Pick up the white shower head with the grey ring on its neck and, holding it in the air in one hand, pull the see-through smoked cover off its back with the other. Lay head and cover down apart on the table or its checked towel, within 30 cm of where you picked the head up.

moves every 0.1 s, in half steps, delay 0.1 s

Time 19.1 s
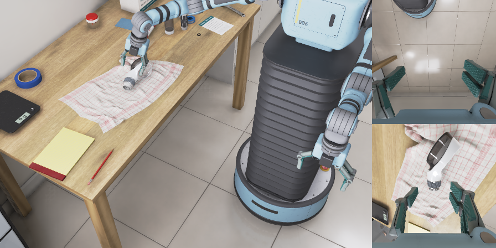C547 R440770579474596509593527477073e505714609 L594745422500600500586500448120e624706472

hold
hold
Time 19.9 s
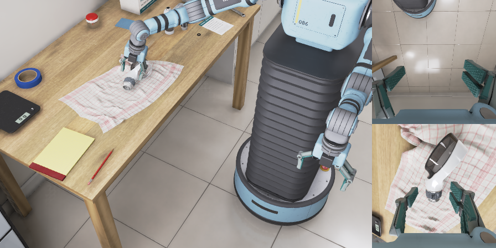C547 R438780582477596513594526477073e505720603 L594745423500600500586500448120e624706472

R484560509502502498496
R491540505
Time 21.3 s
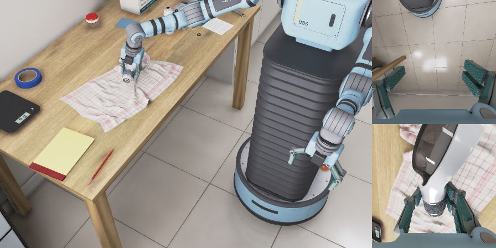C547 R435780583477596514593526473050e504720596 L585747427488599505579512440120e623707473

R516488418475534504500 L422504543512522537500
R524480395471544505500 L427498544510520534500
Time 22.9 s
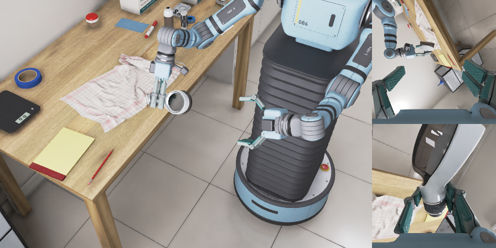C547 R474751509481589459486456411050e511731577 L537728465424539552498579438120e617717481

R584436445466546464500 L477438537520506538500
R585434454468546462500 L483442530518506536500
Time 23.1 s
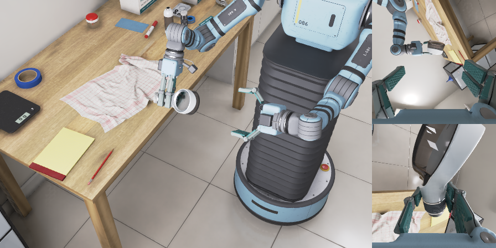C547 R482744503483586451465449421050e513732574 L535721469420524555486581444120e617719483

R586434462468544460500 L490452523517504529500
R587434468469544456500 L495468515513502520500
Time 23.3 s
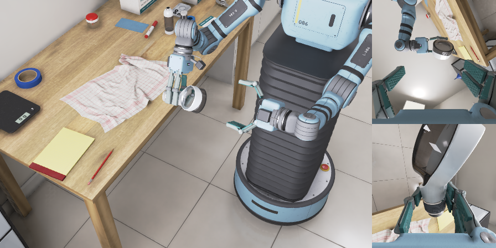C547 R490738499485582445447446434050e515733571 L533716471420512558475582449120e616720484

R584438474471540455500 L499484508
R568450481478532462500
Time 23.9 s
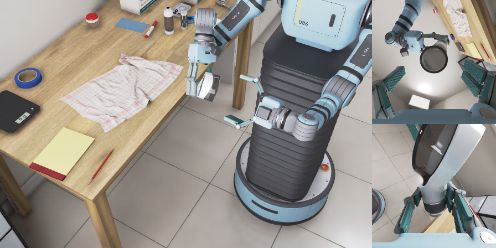C547 R507725494491574433416458465050e518734564 L532713473419504559470583453120e616721485

R500498500498500500500
hold
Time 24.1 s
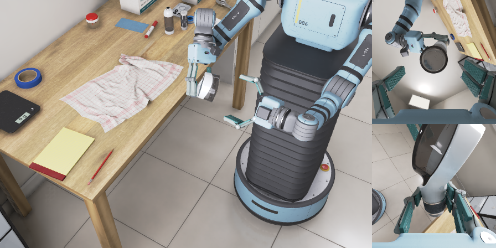C547 R507726494492574433416458464050e518734564 L532713473419505559470583453120e616721485

hold
hold
hold
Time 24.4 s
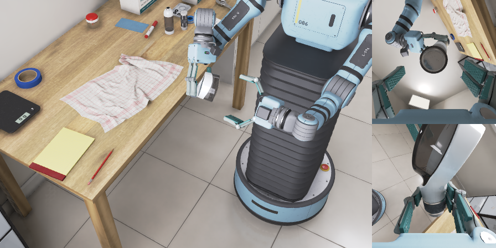C547 R507725494492573433416458465050e518734564 L532713473419505559470583453120e616721485

L488500510500500502496
L474500520498500502489
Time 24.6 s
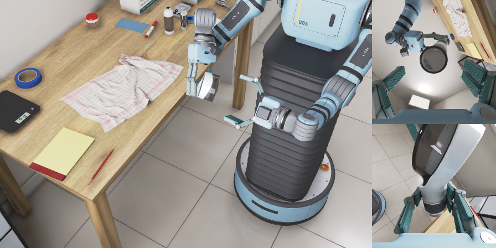C547 R507725494492573433416458465050e518734564 L532713473419504559470583452120e616721485

L460502534498498502500
L449504540498498502494
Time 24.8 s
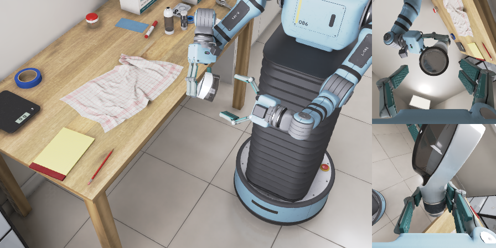C547 R507725494492573433416458465050e518734564 L529713475419504559469582452109e614721486

L451504538
L460502530
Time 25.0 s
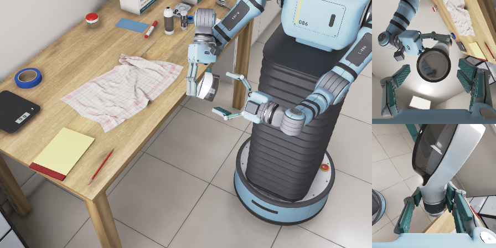C547 R507725494492573433416458465050e518734564 L523714480419504559469582451103e611720489

L475500518
R502498500 L486500510498498500460
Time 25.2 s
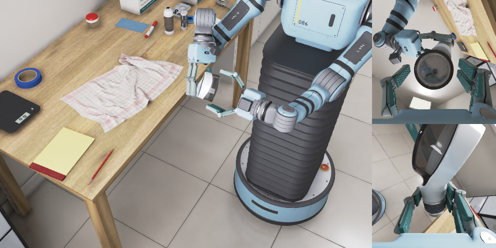C547 R507725494492573433416458465050e518734564 L520714482419504559469582451103e609719491

L495500503498498500460
L500500502500500500460
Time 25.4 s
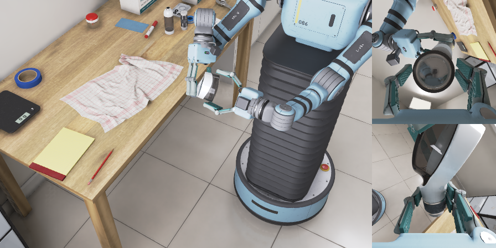C547 R507725494492573433416458465050e518734564 L518714483419504558469581451089e608718491

L502502500500500500490
L502500500500500500490
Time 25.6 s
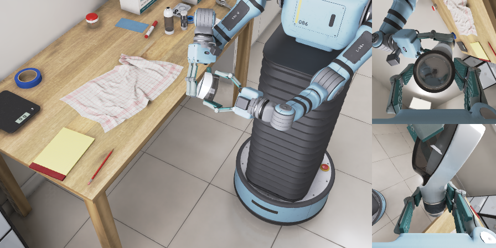C547 R507726494491574433416458465050e518734564 L518714483419504558469581451085e608718492

L504502499500500500490
L511504498
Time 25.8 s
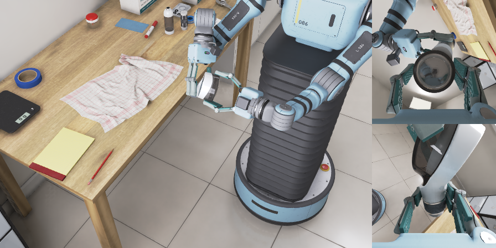C547 R507726494491574433416458465050e518734564 L519714483419504558469581451085e608718492

L521506497
L531510495
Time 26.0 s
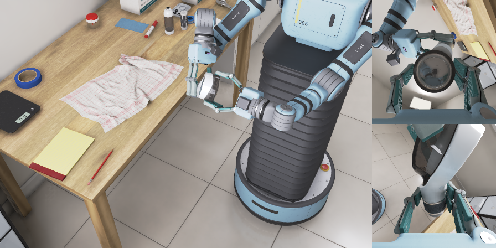C547 R508726494492574433417458464050e519734564 L519714483419503558468581451084e608719492

R498498502 L546512492
R493504503500504498500 L554514491
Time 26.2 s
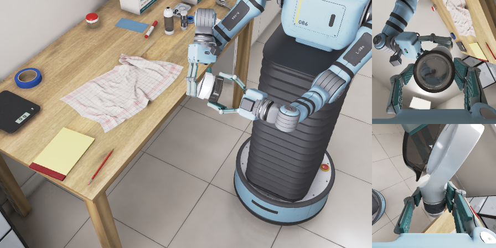C547 R507725494492573433416458465050e518734564 L523715482419504558469581450084e610722492

R479520506507510495500 L548512492
R459540513514520490500 L533508496
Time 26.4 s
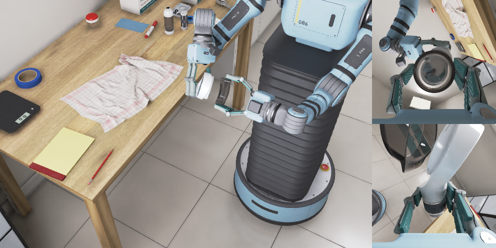C547 R506726494491574433415459466050e518734565 L528717481418505557469581450084e613726493

R439560524519528485500 L516504499500502500500
R427572534521534483500
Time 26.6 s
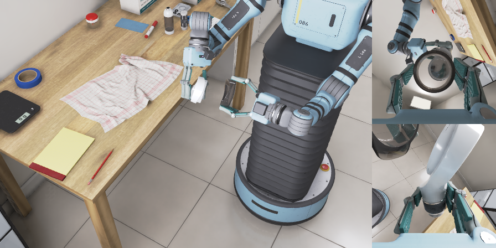C547 R502731496490578438411465470050e517734566 L531717481419504558469581451084e615729493

R424574542521536483500
R427574548523536484500
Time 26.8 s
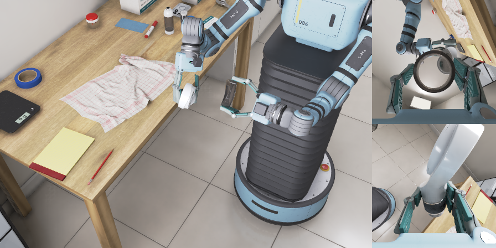C547 R494739499489583446406473479050e516734569 L531717481419504558469581451084e615729493

R432572553522536488500 L502498500
R433574560522536488500
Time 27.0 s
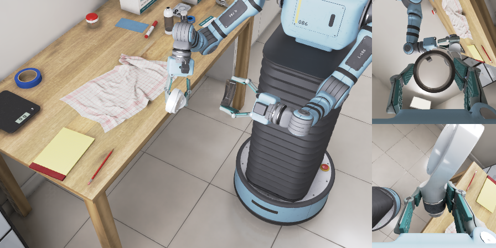C547 R486746504488588454403481488050e515733572 L531717481419504558469581451084e615729493

R438572566522536490500
R439568573522536490500
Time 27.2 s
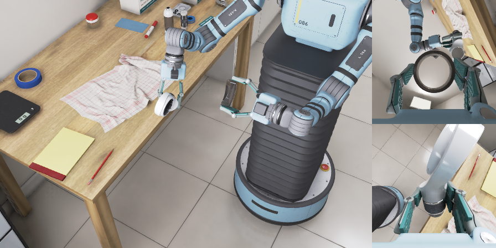C547 R480754510487592462401486499050e514733574 L532717481419504558469581451084e615729493

R444564578524536492500
R447562582523536494500
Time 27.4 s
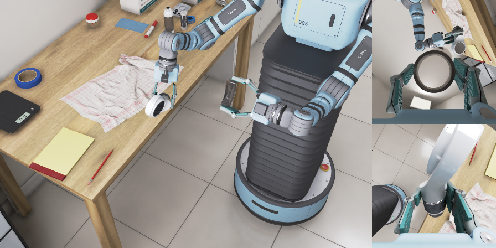C547 R473761517487595471401490511050e513733577 L531717481419504558469581451084e615729493

R453558585523534496500
R456556590523534494500
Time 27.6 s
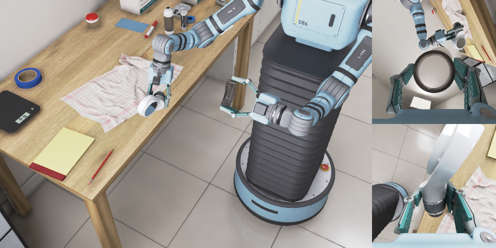C547 R468768525487597480403491522050e512732580 L531717481419504558469581451084e615729493

R460550593523534496500
R461550599523534496500
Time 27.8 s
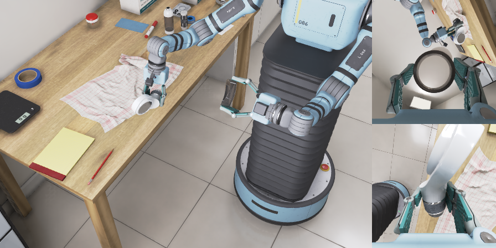C547 R464773534488599489406492533050e511731582 L531717481419504558469581451084e615729493

R467546600523532498500
R472542593521528497500
